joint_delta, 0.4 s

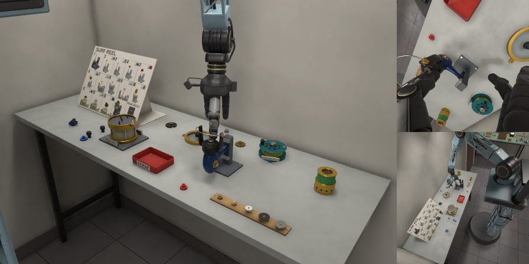R joints 29 70 12 99 -49 26 -10, 607 -232 139, -15 -9 -98, 83 53 -18, 113, tips 0 -66 177, 30 123 158, 0 71 178, -30 123 158. Torso joints 873. Base. Camera -222 -830 619, 70 56 -44, 63 -78 0

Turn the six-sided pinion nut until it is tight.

R519498490507515492515513t500487498i500502498m500500500r500502498 B500500500
